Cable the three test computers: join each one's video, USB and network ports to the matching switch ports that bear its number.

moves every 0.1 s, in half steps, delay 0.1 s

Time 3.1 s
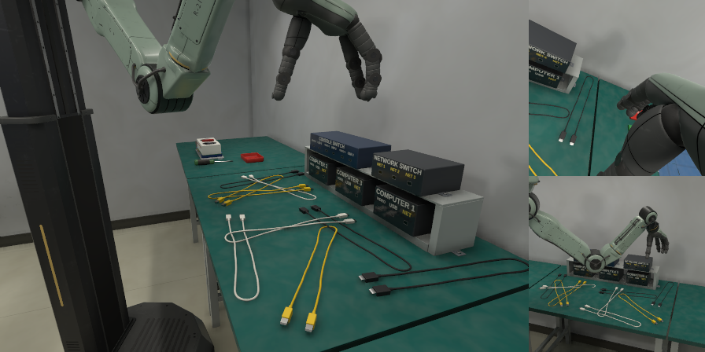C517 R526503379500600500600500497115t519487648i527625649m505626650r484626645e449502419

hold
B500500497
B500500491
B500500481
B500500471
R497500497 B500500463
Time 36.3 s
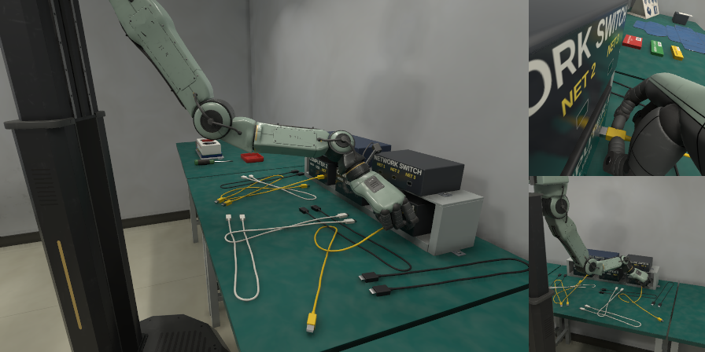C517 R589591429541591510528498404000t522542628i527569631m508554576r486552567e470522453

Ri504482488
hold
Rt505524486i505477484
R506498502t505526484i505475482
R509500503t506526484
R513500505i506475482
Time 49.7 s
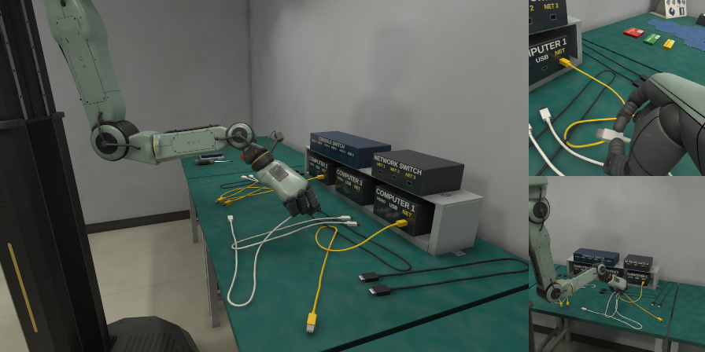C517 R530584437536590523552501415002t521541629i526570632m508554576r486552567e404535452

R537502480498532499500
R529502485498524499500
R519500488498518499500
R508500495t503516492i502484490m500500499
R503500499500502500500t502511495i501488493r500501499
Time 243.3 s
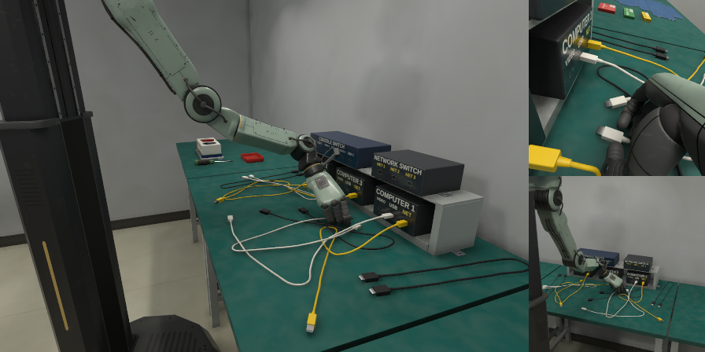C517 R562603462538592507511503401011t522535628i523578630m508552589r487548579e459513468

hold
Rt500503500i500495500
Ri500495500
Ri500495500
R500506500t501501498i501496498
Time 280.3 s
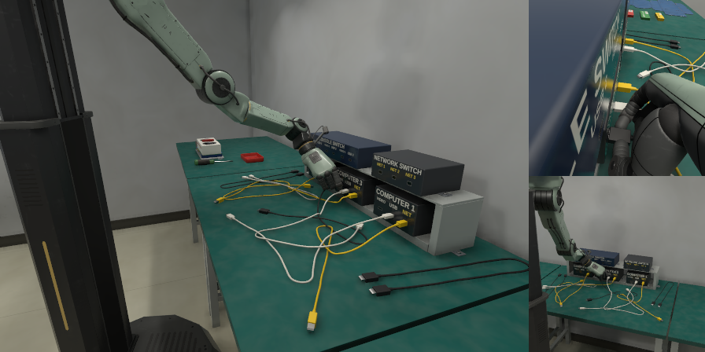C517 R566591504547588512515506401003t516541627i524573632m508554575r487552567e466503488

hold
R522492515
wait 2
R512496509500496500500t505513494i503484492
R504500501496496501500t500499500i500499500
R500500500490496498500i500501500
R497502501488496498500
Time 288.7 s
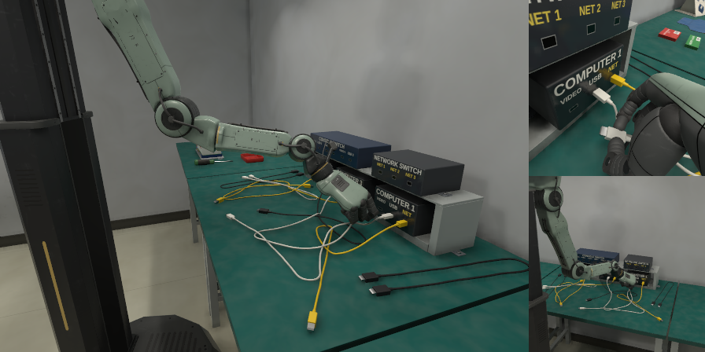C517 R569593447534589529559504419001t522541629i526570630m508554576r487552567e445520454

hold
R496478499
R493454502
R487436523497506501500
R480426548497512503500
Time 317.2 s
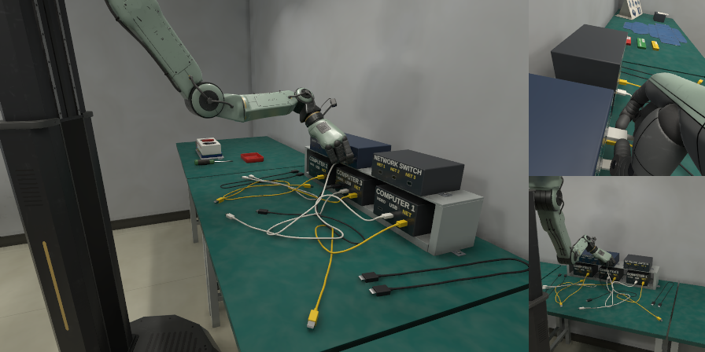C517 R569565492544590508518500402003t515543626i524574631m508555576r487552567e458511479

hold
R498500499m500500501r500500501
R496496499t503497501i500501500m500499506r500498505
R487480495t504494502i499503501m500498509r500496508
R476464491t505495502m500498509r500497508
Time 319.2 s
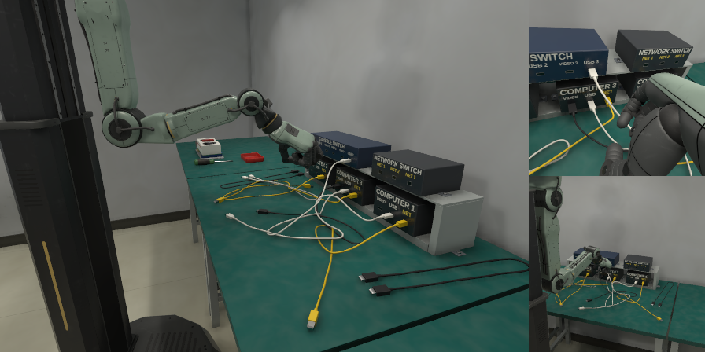C517 R530563480511590541596502472014t522533628i523580631m508552589r487549579e409527454

R471528492500450500500
R470530489497448501500
R468534488497446501500
R469538491499442502500
R469542491499436502500
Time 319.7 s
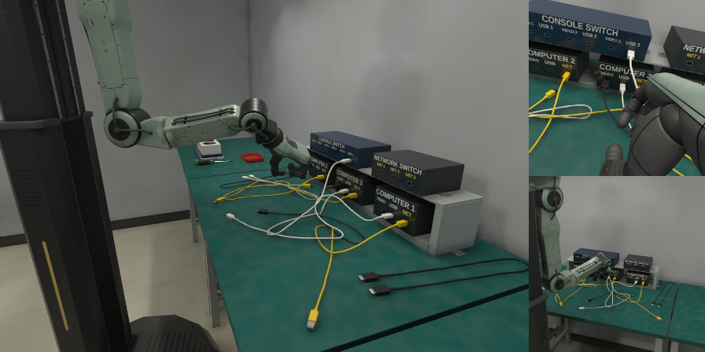C517 R520571477490591541598502520014t522533628i523580631m508552589r487549579e412527454

R467548490497432501500
R469554491497430501500
R473556492497432501500
R479552494497442501500
R485544499498454499500
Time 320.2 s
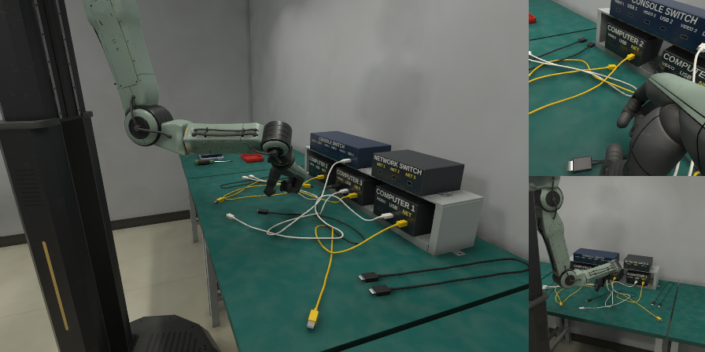C517 R511585474468591526567503574014t522533628i523580631m508552589r487549580e429525450

R490532498500466500500
R494522498500476500500
hold
hold
hold
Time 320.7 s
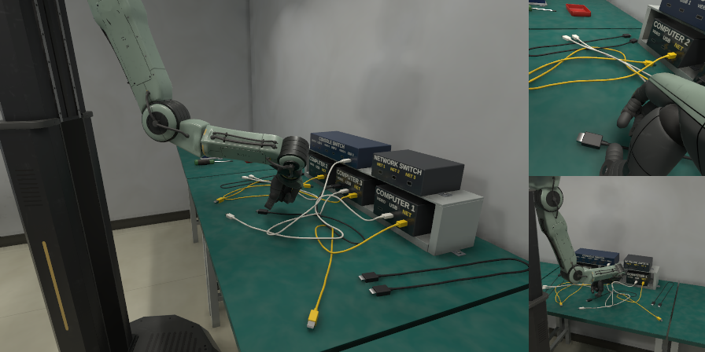C517 R508593473462591515543503590014t522533628i523580631m508552589r487549580e439522449

R499500502
hold
hold
R495504502498496499500
R486512508498490499500
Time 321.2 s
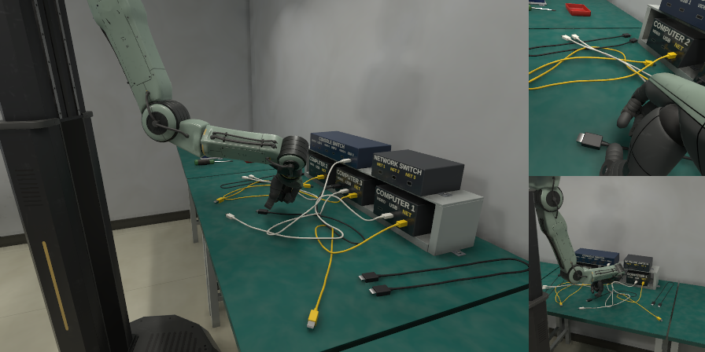C517 R508593473462591515543503590014t522533628i523580631m508552589r487549580e439522449

R476520513497484497500
R471526515497482497500
R476530513499486497500
R486530508499490497500
R495524502
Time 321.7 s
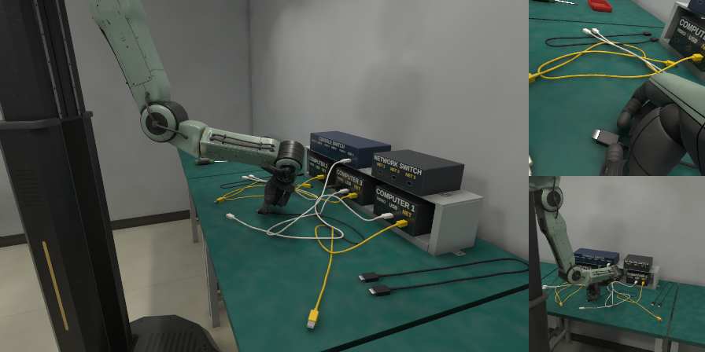C517 R502599476463592508531504595014t522533628i523580631m508552589r487549580e437523451

R500518500
R500510500
hold
hold
Rt500502500i499499501
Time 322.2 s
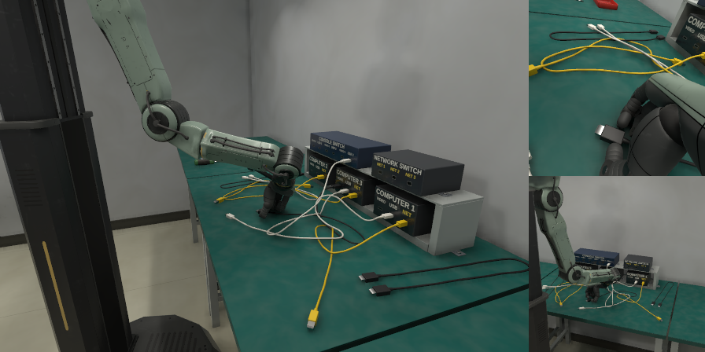C517 R502603476464593507529504596014t522533628i524579629m508552589r487549580e438523451

Rt500505500i500496501
hold
Ri500496501
Rt500502500i500496501
hold
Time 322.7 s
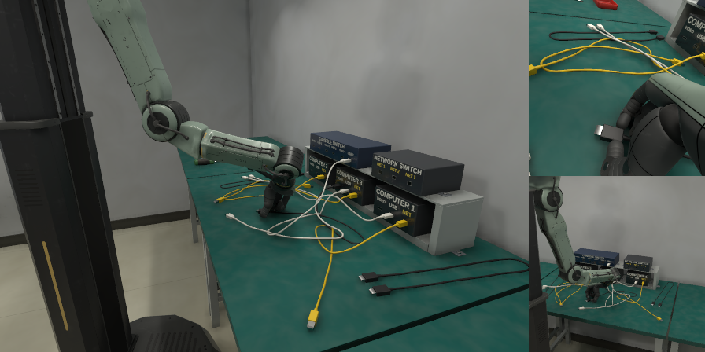C517 R502603476464593508529503596008t522537628i524576630m508552589r487549580e438523451

Rt500500499i500499499
Rt501510495i502489495m500500497r500500498
Rt503520490i504481490m500500496r500500496
Rt503523488i504478488m500500496
Rm500500496r500500497
Rt502524487i499477486m500500496r500500497
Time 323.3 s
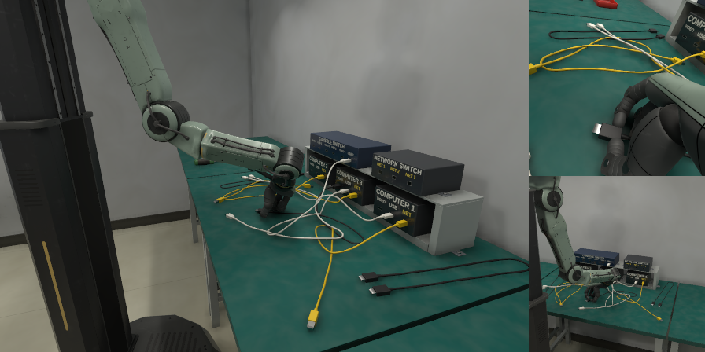C517 R502603476463593507529504596004t523540627i530573629m508552585r487549576e438523451

Rt504524487m500500496r500500497
Rm500500496r500501497
Ri503476485m500500496r500501497
hold
Rm500501497r500501497
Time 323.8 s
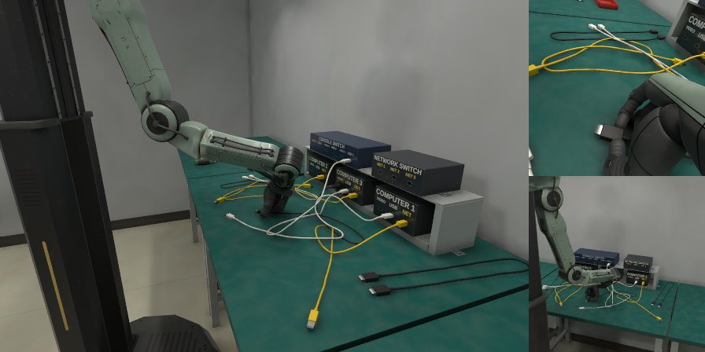C517 R502603476463593507529504596004t521540628i526574630m508553579r487550571e438523451

hold
hold
R505484498t505523488i503477486r500501499
R509460499499506502500t506521489i503478487
R512440502500526500500t505519490i503480488r500501499
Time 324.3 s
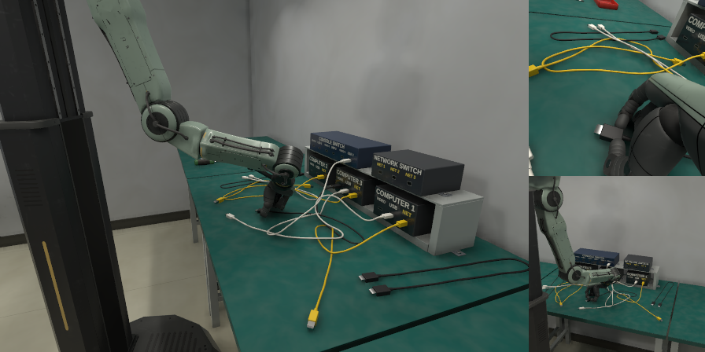C517 R502601476463593507529504596004t521540628i525574630m508554576r487551568e438523451

R513428505501546498500t504515492i502484491m500501499r500501499
R514432507503560499500t502516492i503484491
R519442511503570499500t502518491i504482490
R527452514503572499500
R531456515501572498500i502483490
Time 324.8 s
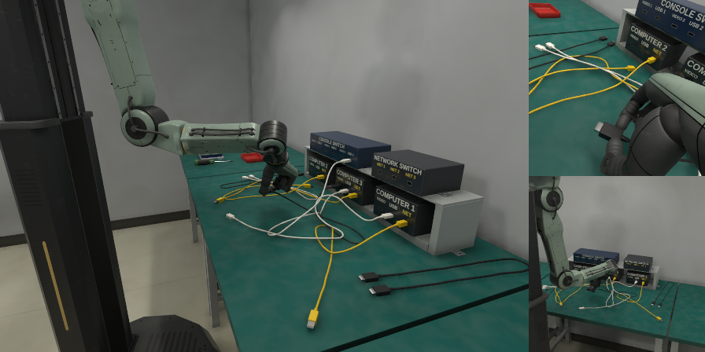C517 R507584478471593523568503574005t524539628i526573630m508555575r487552567e422526452

R531462515501568496500t502517491m500500501
R529466515501564496500
R526470516501558496500
R526474516499550496500
R525480513499546497500
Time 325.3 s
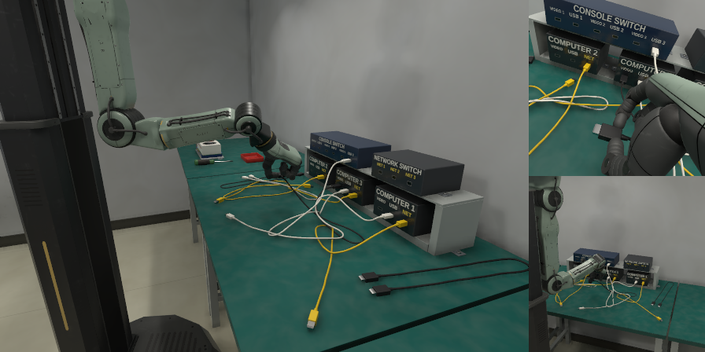C517 R516574483492593536598501520005t523540628i528573630m508555576r487552567e406527454

R525480513501546498500
R523482513501546498500
R525482513499544497500
R525482513499544497500
R526484516499544497500t504516492
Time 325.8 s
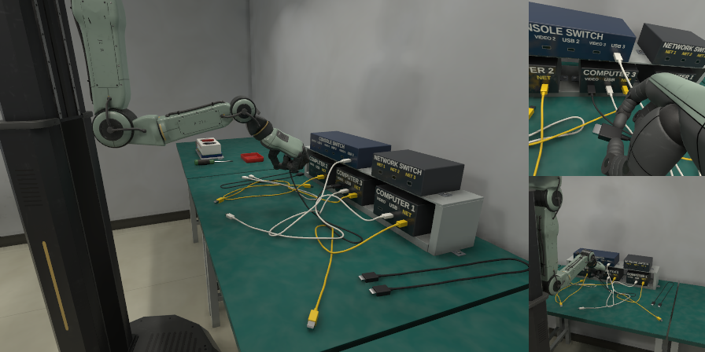C517 R523568487509593535597499477005t523540628i528573630m508555576r487552567e404527453

R530484517499546497500
R531484515499548497500
R534486517499550497500
R539486521498556499500
R544488525498560499500
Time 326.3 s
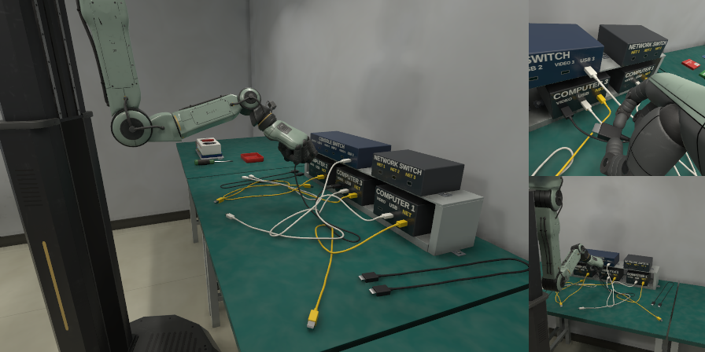C517 R532564491526593526577497436005t524539628i528573630m508555576r487552567e414527456

R549492524498560499500
R551496525498558499500
R554502526497548501500
R557508525497536501500
R550512520498520499500
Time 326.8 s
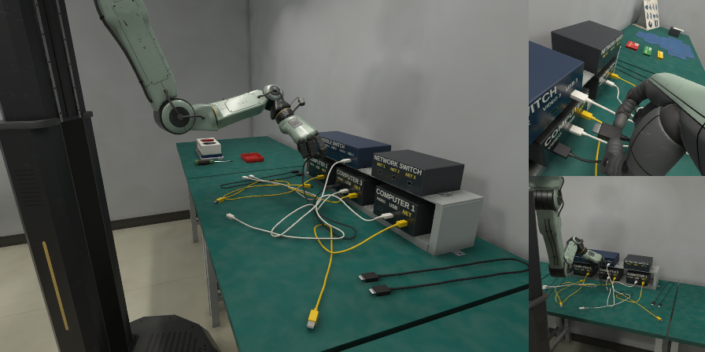C517 R546562497536593507533495406005t524539628i528573630m508555576r487552567e440520474

R538512514500506500500
R519506505
hold
Rt503514494i499486492m500500499
Rt502509496i498489494r500500499
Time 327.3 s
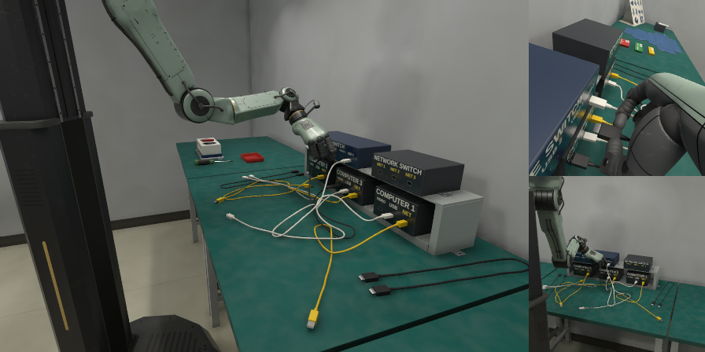C517 R555565500537593503524494403005t524539628i528573630m508555576r487552567e450515480

Rt502506497i499493496
Rt501507497
R500500500i501494497r500500501
R502500501
R509500505502498501500
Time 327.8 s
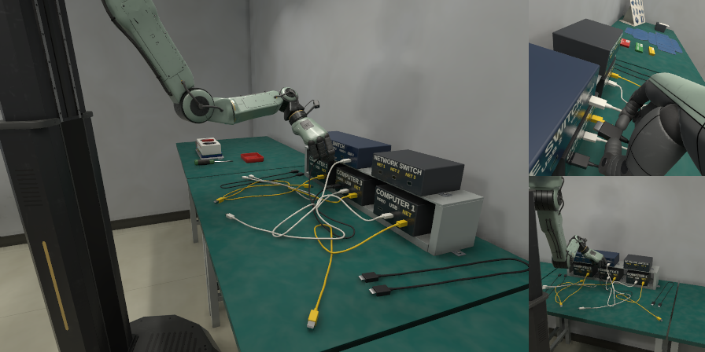C517 R555565500537593504525494403006t526539628i524572630m508555575r487552566e450515480

R514498507501494503500
R516498508501494503500
R516498508501496503500
R512498507502496501500
R509498505502496501500
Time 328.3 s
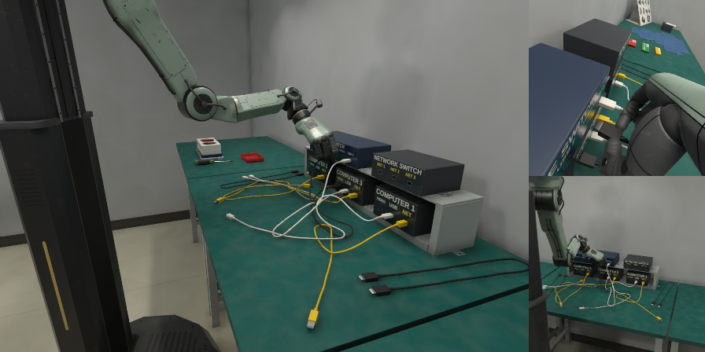C517 R558565502535594506528496404006t526539628i524573630m508555575r487552567e453513481

R508500503t499507497m500500501
R510500502
R509500503
R508500503501500498500
R508498503502500494500t501508497i501491496
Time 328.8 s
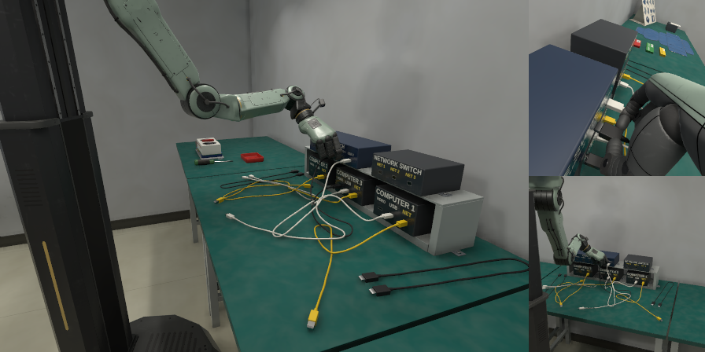C517 R561565503534594507530497405006t524539628i524573630m508555576r487552567e455512482

R509498505502500494500t502510496i502489495
Rt502512495i502488494
Rt503514494i503486492
Rt503516493i503484491
hold
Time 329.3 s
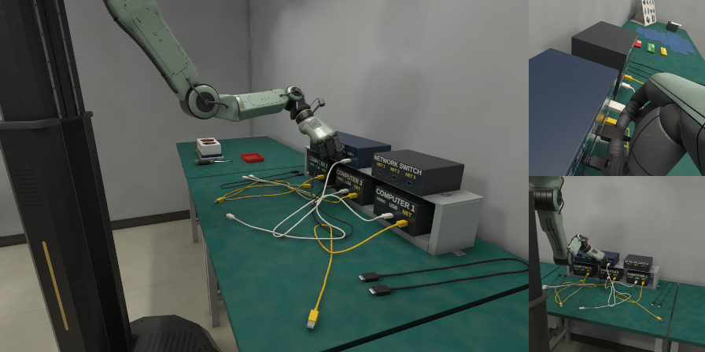C517 R562564503537593508530497405006t522539628i524573630m508555576r487552567e454512482

Rt503517492
Ri503483491
hold
R502502501
R498502499
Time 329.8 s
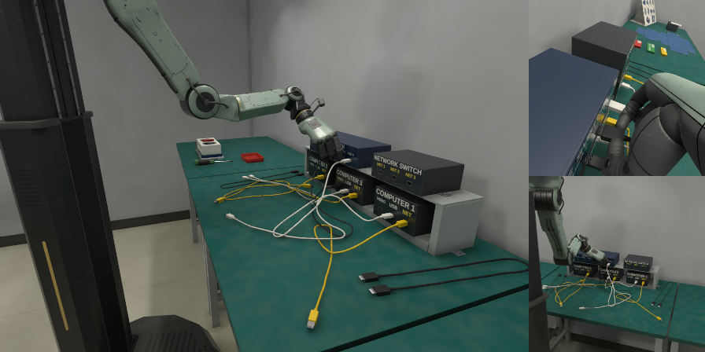C517 R562564503537593508530497405005t522539628i524573630m508555576r487552567e454512482

R494502498501502498500
R492502497502506494500t503515493i503485491
R493500495503508491500t502511495i502489494m500500499r500500499
R497500497503508491500t501506497i501493496
R499500497503506492500
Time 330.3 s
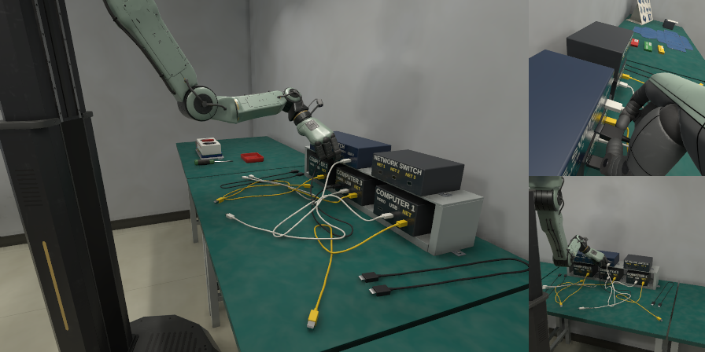C517 R561565502541591508526497404006t524539628i524573630m508555576r487552567e452514481

hold
Ri501493497r500500501
hold
hold
R500502500499502504500
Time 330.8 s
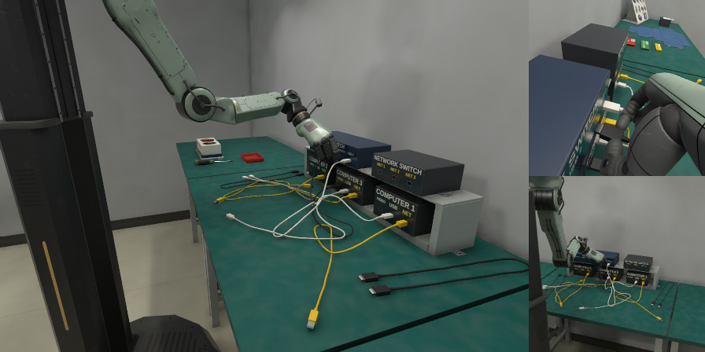C517 R561565502544589508524497403006t524538628i524572630m508555575r487552567e451514480

R502504501500502506500
R504502501501500504500
R504500501499500502500
R506498502
R506498502
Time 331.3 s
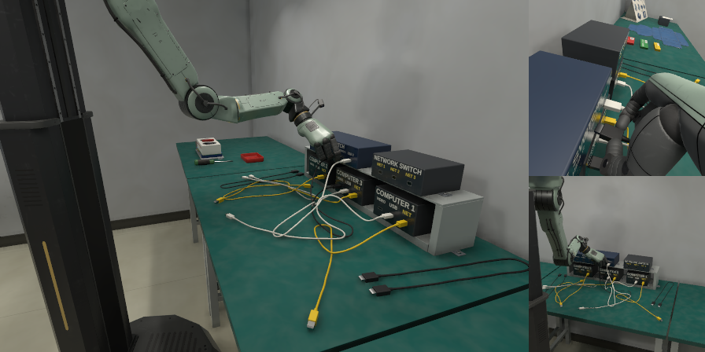C517 R561565502542591508523498403006t524538628i524572630m508555575r487552567e453513481

R508500503
R508500503
Rt500509497i501491496m500500501
R506500502t501511496i502489495
Rt501513495i502488493
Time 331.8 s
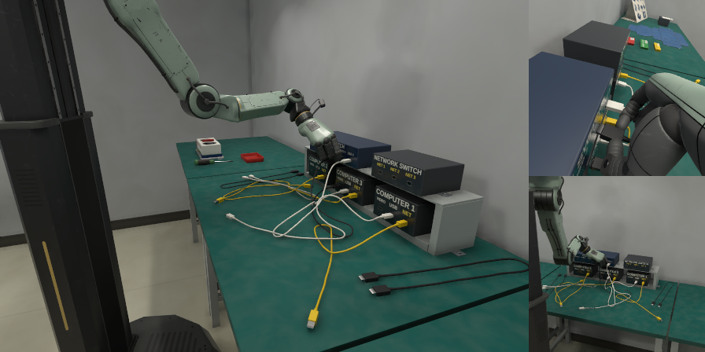C517 R562565503542591508523498403006t523539628i524573630m508555575r487552567e455512482

Rt502514494i503486492
Rt502516493i503484491
Rt502517492
hold
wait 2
R506498502502500501500t503523488i505478486
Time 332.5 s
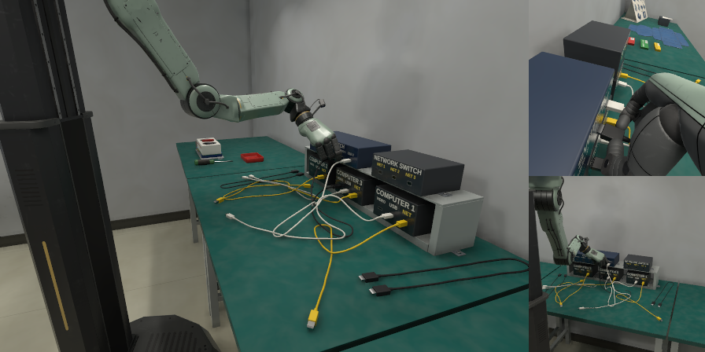C517 R562565503542591508523498403006t523539628i524573630m508555576r487552567e455512482

R508498503506502502500t503524487i505477485
R509498503508502501500t503526486i505476484
R509498503506504500500
R512496507504504499500
R514498507503504499500
